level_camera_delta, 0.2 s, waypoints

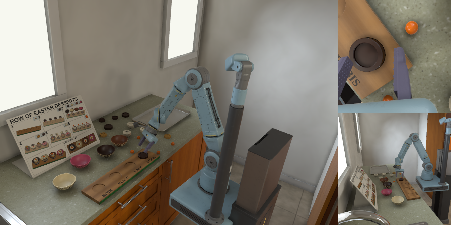R -98 820 1270, -50 82 -28, -50 -1 86, 61. Base. Camera 884, 3 43 90, 100 -7 0

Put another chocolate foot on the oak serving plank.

R487490546500509501504 B500500500
